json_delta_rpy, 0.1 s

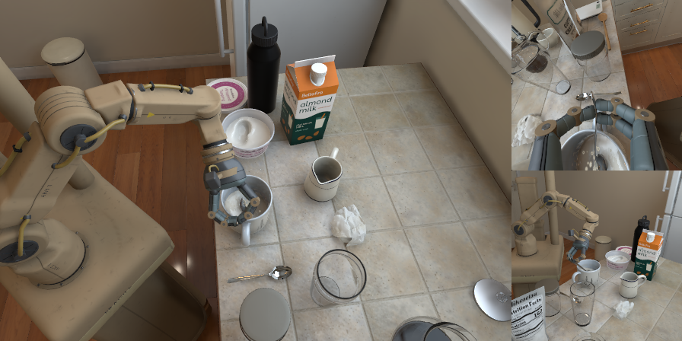R 323 258 131, 67 -42 -62, -67 -71 -25, 0, tips 0 -7 108, 10 4 109, -10 4 109. Camera 488 89 680, -33 44 -84, 79 61 1

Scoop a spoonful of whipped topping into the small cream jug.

{"arm": {"position": {"x": 1.0, "y": -0.6, "z": 15.0}, "rotation": {"roll": 0.6, "pitch": -1.0, "yaw": 2.2}}}
